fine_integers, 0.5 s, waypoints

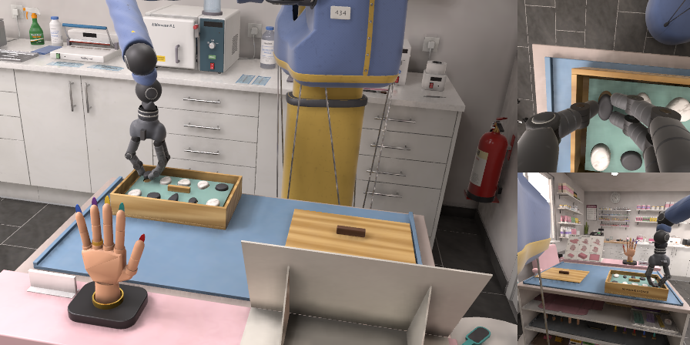R 405 -685 925, -1 -6 -100, 24 97 -6, 15, tips 0 -18 176, 15 19 177, -15 19 178. Base. Camera 1942 -503 1629, -90 10 -42, 9 99 5
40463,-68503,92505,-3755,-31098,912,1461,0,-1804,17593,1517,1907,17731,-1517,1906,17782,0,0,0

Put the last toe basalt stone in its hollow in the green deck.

40419,-68433,91992,-3750,-31124,896,47,0,-705,17192,1517,1007,17431,-1517,1106,17482,6,1,-1
